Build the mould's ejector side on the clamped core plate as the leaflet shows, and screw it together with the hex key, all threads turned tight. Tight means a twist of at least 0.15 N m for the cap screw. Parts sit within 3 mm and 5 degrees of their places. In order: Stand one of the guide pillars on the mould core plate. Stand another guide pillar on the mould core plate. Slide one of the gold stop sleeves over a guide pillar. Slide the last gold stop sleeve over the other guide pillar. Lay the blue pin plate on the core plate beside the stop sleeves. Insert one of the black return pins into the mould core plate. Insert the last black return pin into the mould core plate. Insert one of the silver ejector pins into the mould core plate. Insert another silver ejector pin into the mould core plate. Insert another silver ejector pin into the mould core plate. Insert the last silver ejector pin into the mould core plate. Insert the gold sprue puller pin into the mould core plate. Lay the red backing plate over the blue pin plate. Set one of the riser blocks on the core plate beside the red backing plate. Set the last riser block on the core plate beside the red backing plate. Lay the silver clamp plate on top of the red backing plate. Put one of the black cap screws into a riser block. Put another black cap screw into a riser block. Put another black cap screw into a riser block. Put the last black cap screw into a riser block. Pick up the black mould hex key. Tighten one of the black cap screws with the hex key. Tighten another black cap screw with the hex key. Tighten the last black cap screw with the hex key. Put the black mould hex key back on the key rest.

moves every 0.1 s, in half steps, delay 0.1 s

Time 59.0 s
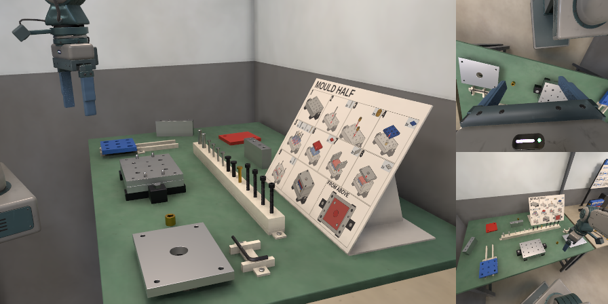C516 R424544467500600500438500579110e342459480

hold
B505500506
B517500520
B529501534
B532501538
B522501527
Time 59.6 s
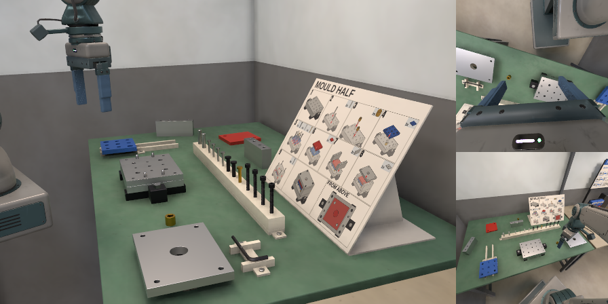C516 R431544478500600500433500575110e346459484

hold
hold
hold
hold
hold
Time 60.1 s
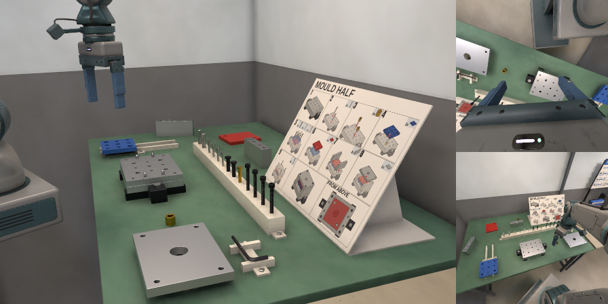C516 R434544483500600500431500572110e350459488

hold
hold
hold
R505490513500502500494
R512484528500504500482
R527496556500506500500
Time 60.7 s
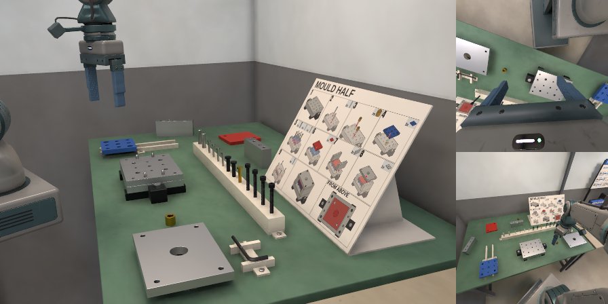C516 R434543484500600500432500573092e350459488

R538516578500510500484
R545532595500512500500
R546538598500512500485
R547538600502514500500
R547538600502514500485
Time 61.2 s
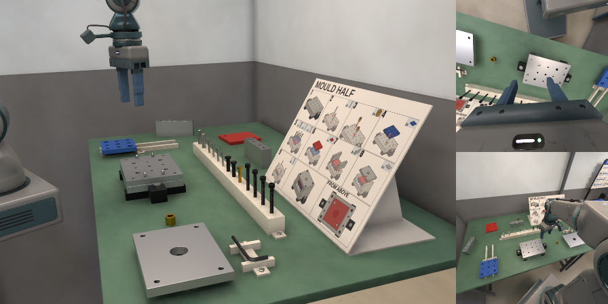C516 R444549505499600499439500579061e362459493

R545538601500514500500
R547538600500512500485
R547538600502512498500
R547538600502512498495
R547538600502514500500
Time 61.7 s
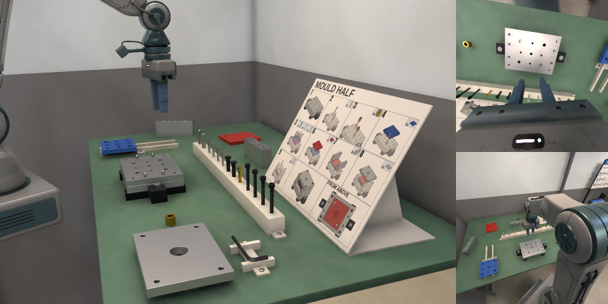C516 R457558531500600500449500586026e380462505

R547538600502514500500
R547538600500512500500
R547538600500512498500
R547538600502512498500
R546540598502514498500
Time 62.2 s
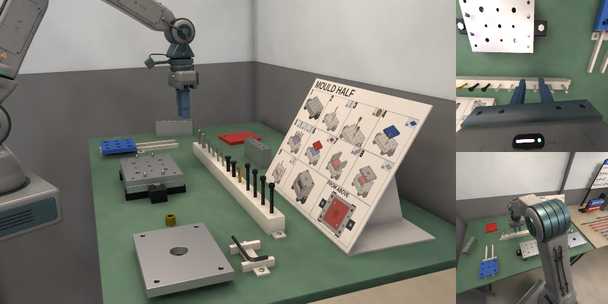C516 R469568557500600499459500591026e397471520

R543540593502512500500
R541544583500510500500
R528544555500508500500
R514540526
R504522507
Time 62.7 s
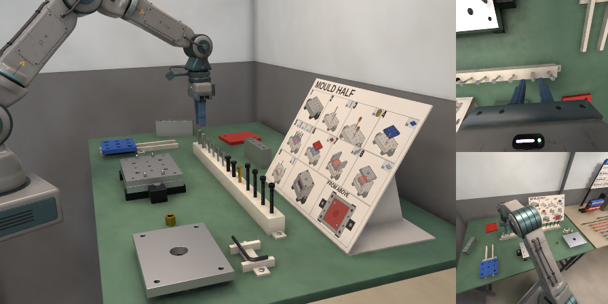C516 R478579577499600499468500595026e409485535

R500508502502500498500
R500500500
hold
hold
hold
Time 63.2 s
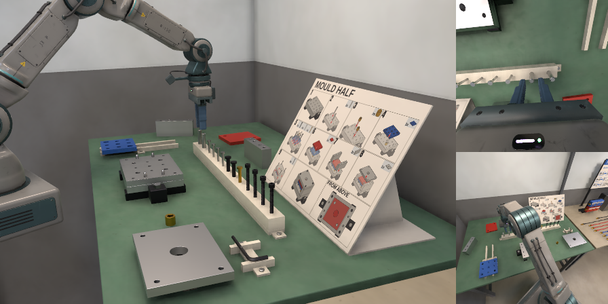C516 R478581578500600500468500595026e410486536

hold
R506512499
R510524500
R508534500
R504534501
R500534500
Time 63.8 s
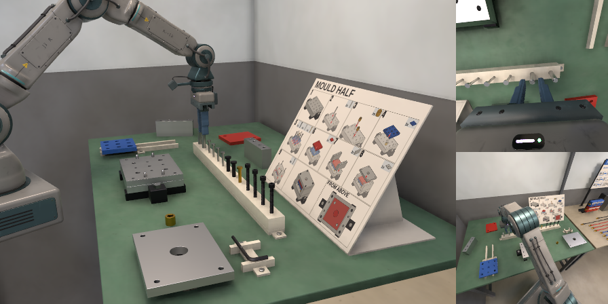C516 R480586578500600500468500595026e412488537

R500528500
R500516500
hold
hold
R500500498500500500474
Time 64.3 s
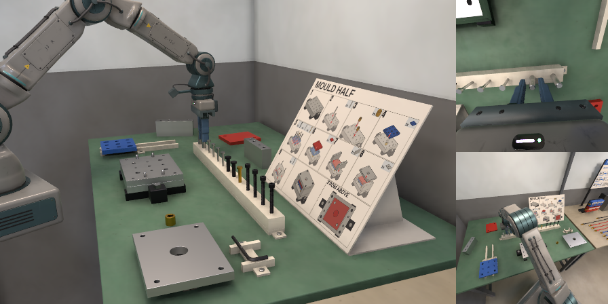C516 R480591578500600500468500595026e414491538

hold
hold
R500500500
R500490500
R500474500
R500456498
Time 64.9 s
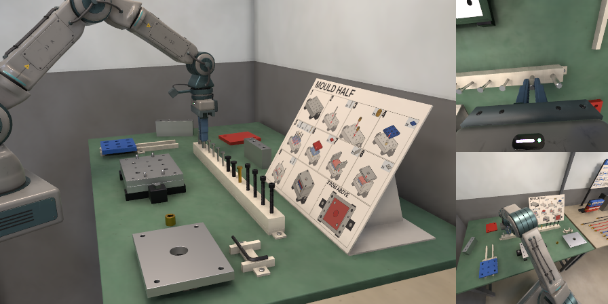C516 R480590578500600500468500595011e413490538

R500444498
R493434485
R480428465
R464436438
R453458416
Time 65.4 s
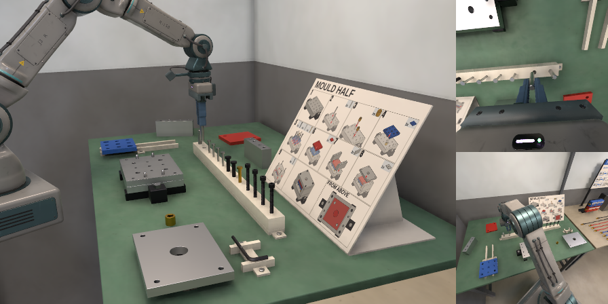C516 R478576574500600500468500595011e408483533

R446480403
R443492400
R443496398
R443498398
R443500398
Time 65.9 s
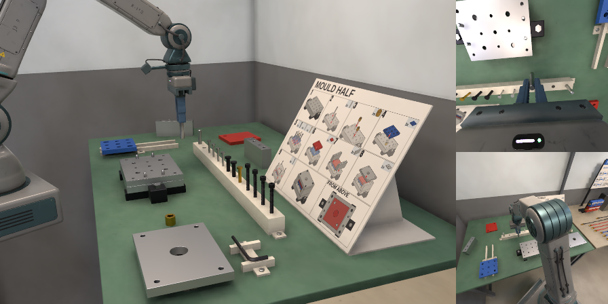C516 R464570551501600500468500595011e394470518

R441500398
R441498398
R441498400
R446504403
R450512411
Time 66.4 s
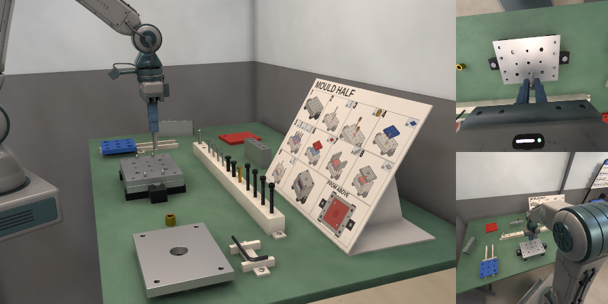C516 R449570524500600500468500595011e379462504

R460524431
R477532460
R492530483
R499516496
hold
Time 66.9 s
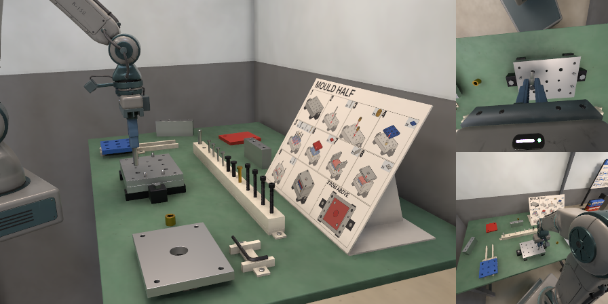C516 R441576510500600500468500595011e375461500

hold
hold
hold
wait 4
R503512503
R503522505
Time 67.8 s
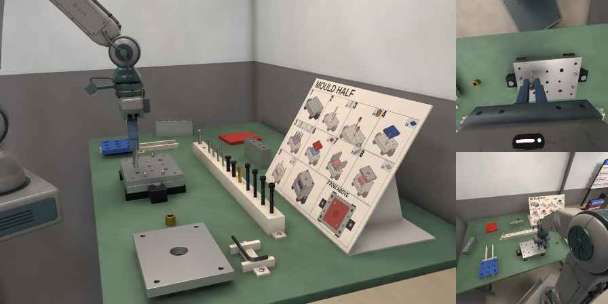C516 R441577510500600500468500595011e375461500

R503522503
R500514502
R500512500
R500514500
R500516500
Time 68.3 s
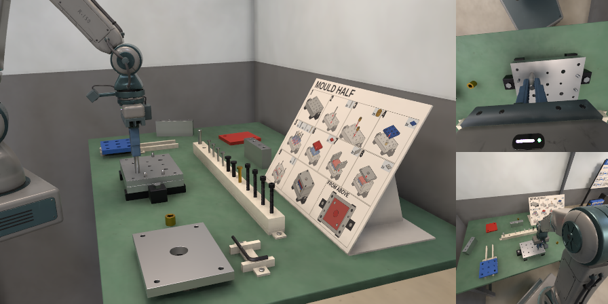C516 R441582511500600500468500595011e379462502

R500516500
R500512500
hold
hold
R500502500500500500515
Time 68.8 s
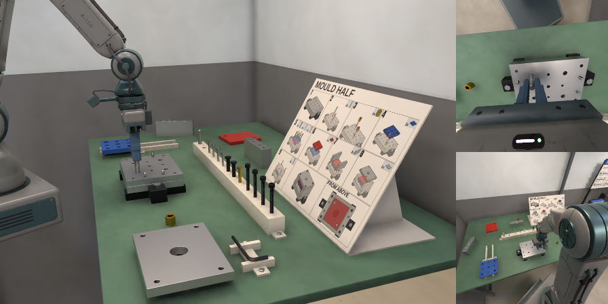C516 R441584511500600500468500595011e381462503

hold
hold
hold
R500490500
R500474500
R500454502
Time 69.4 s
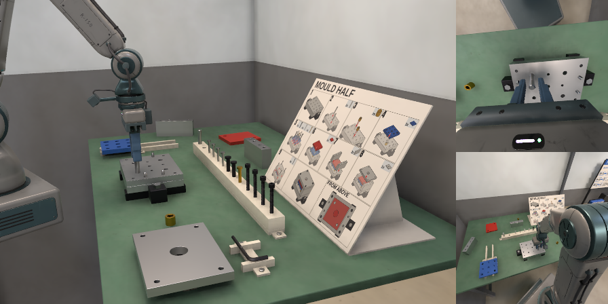C516 R441583511500600500468500595026e381462503

R503436505
R510422516
R516414533
R525424558
R534448579
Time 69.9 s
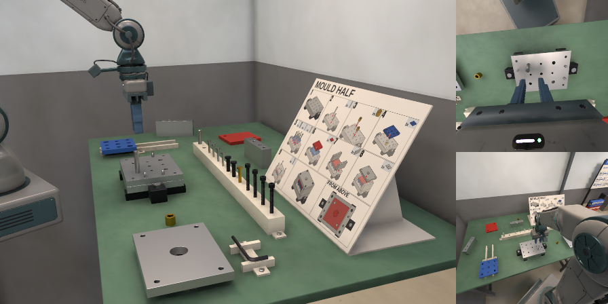C516 R443565515501600500468500595026e371460499

R541474593
R542490599
R543498601
R543502601
R543502601
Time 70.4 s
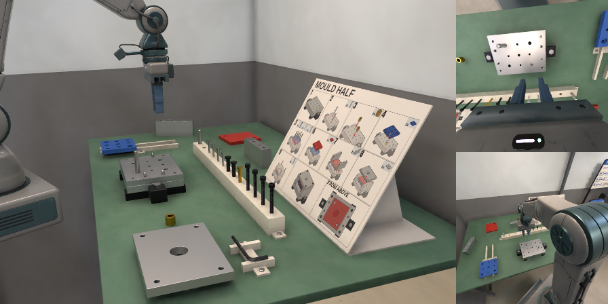C516 R454559539500600499468501595026e380462507

R543502601
R543502601
R545502601
R544502599
R542504599
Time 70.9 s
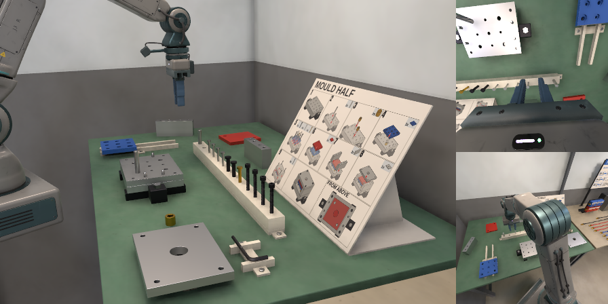C516 R465560565500600499468500595026e394470521

R541516595
R538536590
R532560571
R520578547
R509576525
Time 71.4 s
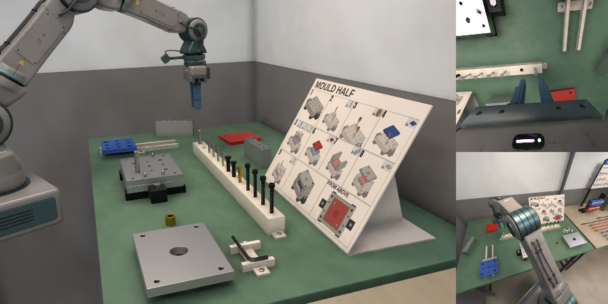C516 R475569587500600499468501595026e406484537

R504560509
R500538502
hold
hold
hold
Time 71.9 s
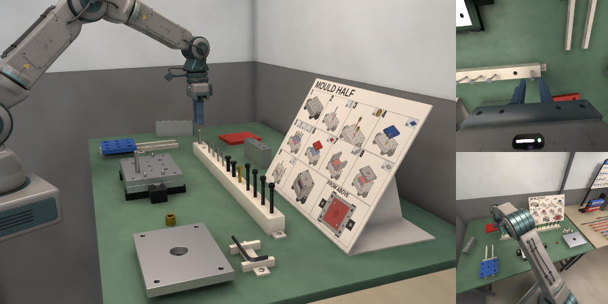C516 R476580589500600500468500595026e410490541

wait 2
R500514500
R502528500
R502538500
R500538500
R498536500
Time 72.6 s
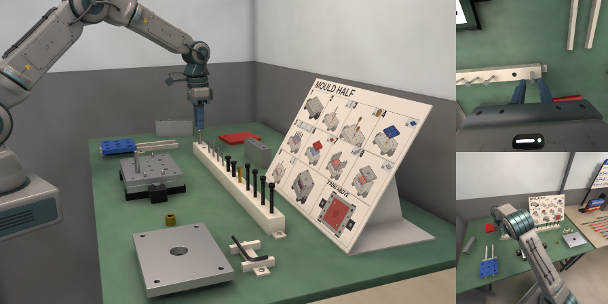C516 R476584589500600500468500595026e411491542

R498530500
R500518500
hold
hold
R500500498500500500474
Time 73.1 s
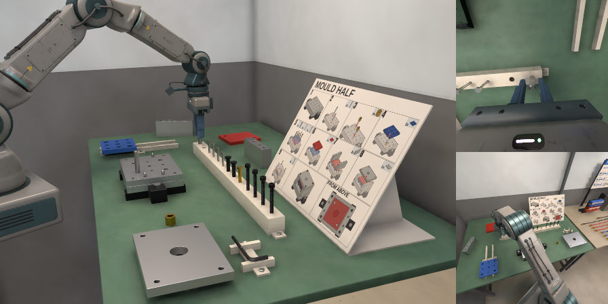C516 R476591590500600500468500595026e413493543

hold
hold
hold
hold
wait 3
R500498500
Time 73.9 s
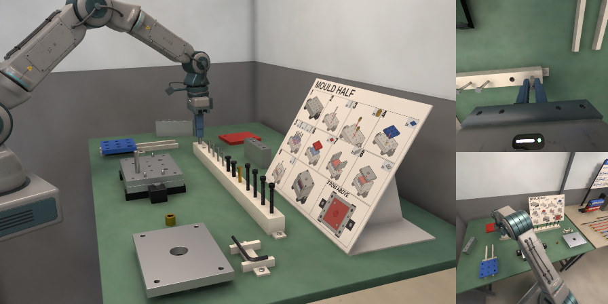C516 R476591589500600500468500595011e413493543

R500484500
R500466500
R500450500
R500442498
R495430485
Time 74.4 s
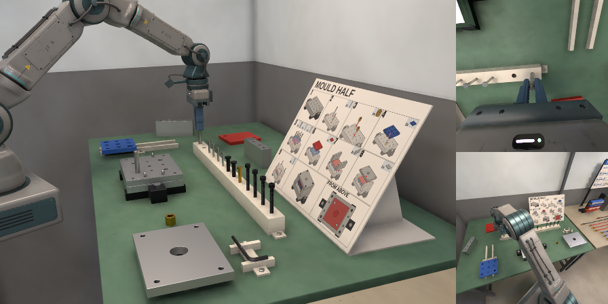C516 R476583589500600500468500595011e411491542

R486420466
R475430440
R464450418
R457474405
R453490400
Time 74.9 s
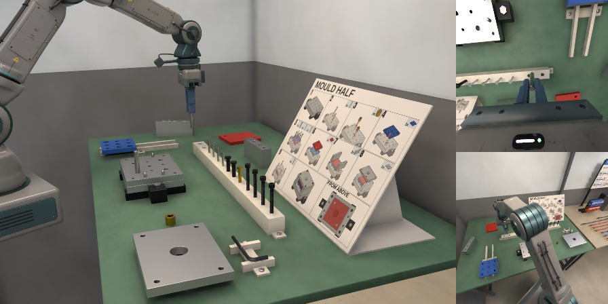C516 R470568576501600500468500595011e403479532

R453498398
R455500397
R455500397
R456506401
R460518411
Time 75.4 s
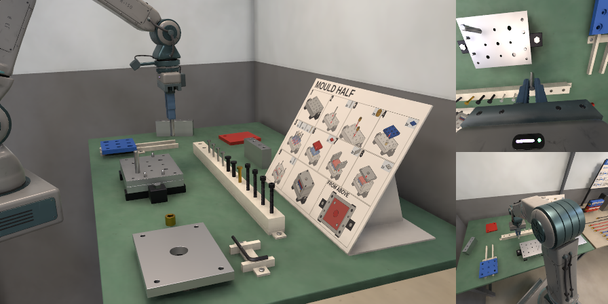C516 R458567550500600500468500595011e390467516

R465532424
R477540452
R489538478
R497526495
hold
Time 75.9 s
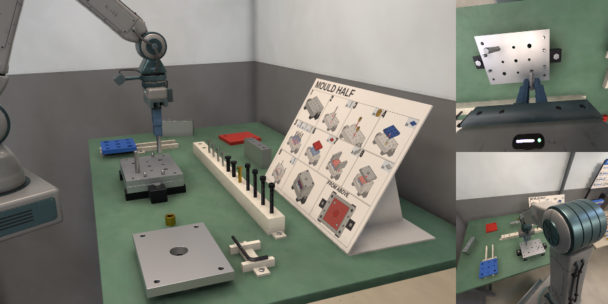C516 R451576536500600500468500595011e386465510

hold
hold
hold
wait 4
R502512500
R502524500
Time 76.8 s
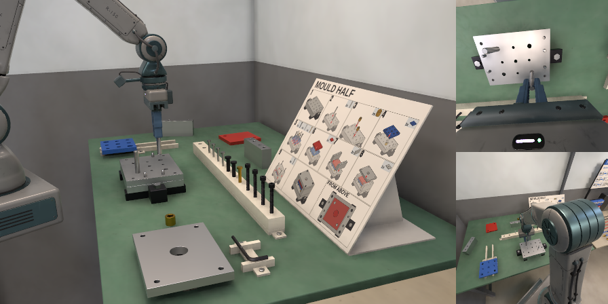C516 R451576536500600500468500595011e386465511

R502524500
R500516500
R500510498
R500512500
R500516500
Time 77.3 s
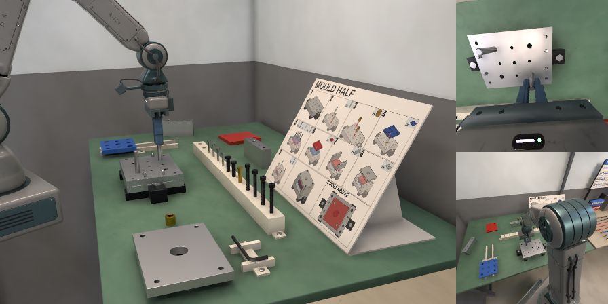C516 R452581536500600500468500595011e389466512

R500518500
R500514500
hold
hold
R500502500498500500516
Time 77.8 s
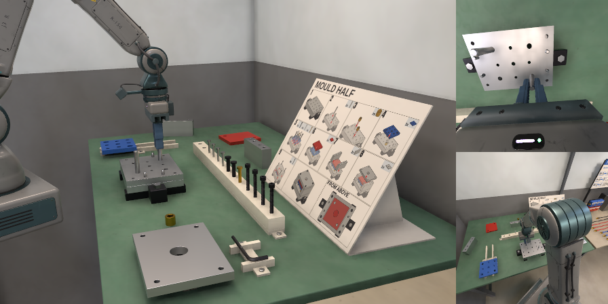C516 R452584536500600500468500595011e391467513

hold
hold
hold
R500490500
R500474500
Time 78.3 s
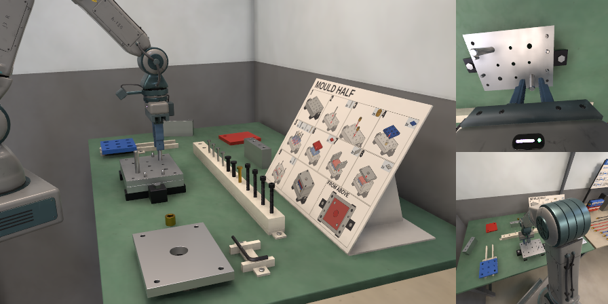C516 R452584536500600499468501595027e391467513

R500454498
R501434494
R505422478
R511418455
R517432429502500502506
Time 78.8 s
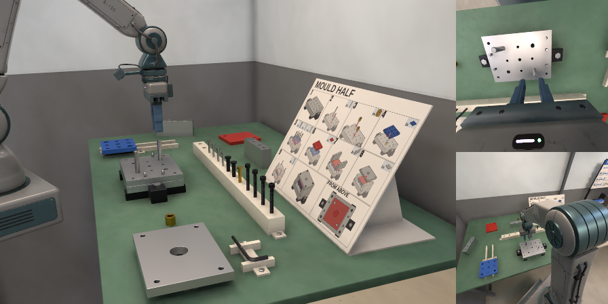C516 R452570533500600499468501595027e384464509

R521458409
R523480399500500500505
R524494394
R523498391498500500506
R523502391
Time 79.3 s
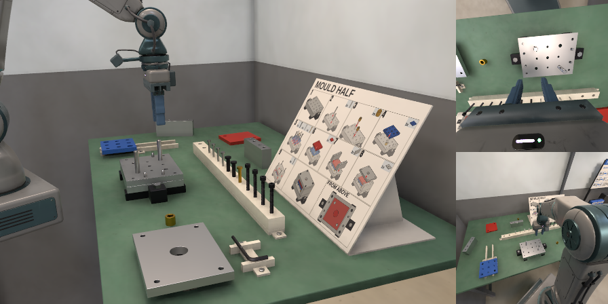C516 R457561509500600500468500595044e380462501

R524500392
R524500392
R524504394
R524510394
R521526401
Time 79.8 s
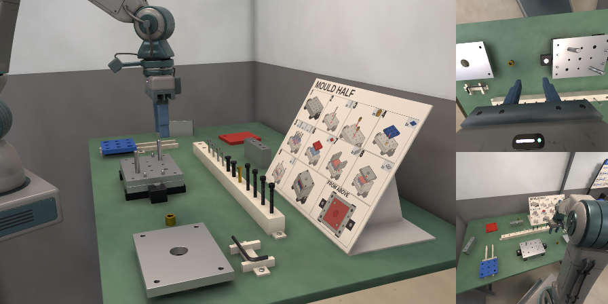C516 R463562481500600500467500595044e386463497

R517552417
R513580436
R509596455
R504602472
R503600485
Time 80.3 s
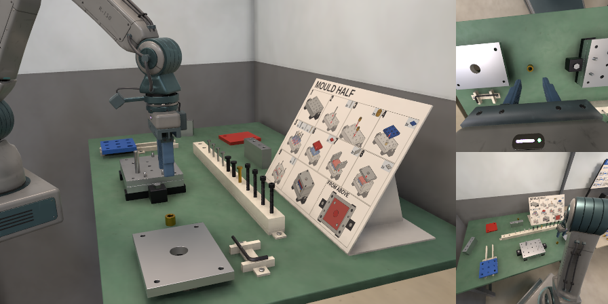C516 R467577464499600500468500595044e400469493

R501586494
R500562498
R500536500
R498516500
hold
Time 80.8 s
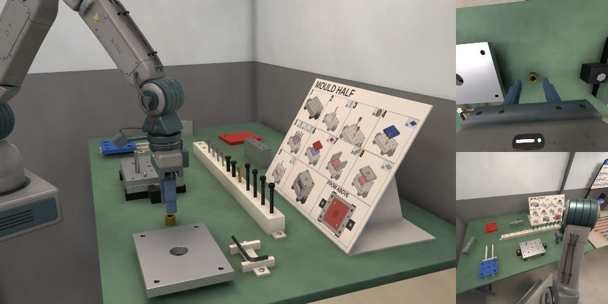C516 R467596462500600500467500595044e412476491

hold
hold
hold
R500510502
R501522504
R501532504
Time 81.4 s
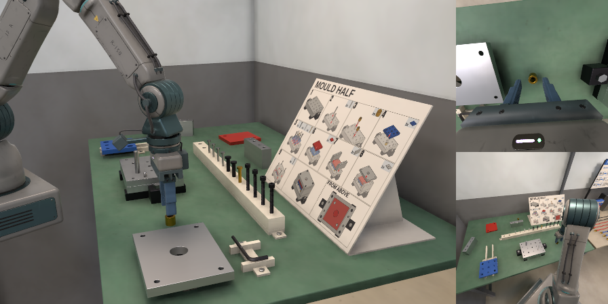C516 R467598462500600500467500595044e412476490

R500532502
R500530502
R500526502
R500516500
hold
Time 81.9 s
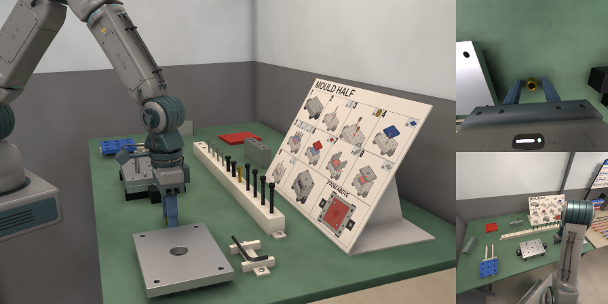C516 R467605463500600500468500595044e417480490

hold
R500498502500500500460
R500498500500500500460
R500500500500500500476
hold
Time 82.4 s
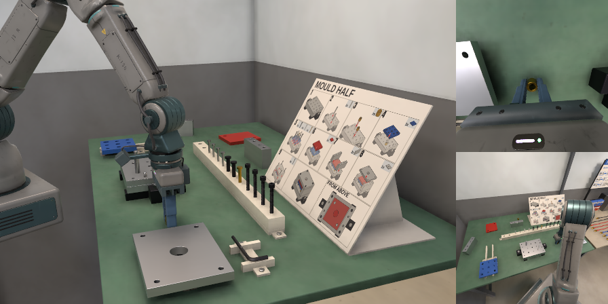C516 R467605463500600500467500595021e417480489

R500498502
R499482504
R494466511
R482450531
R472442551
R464440567
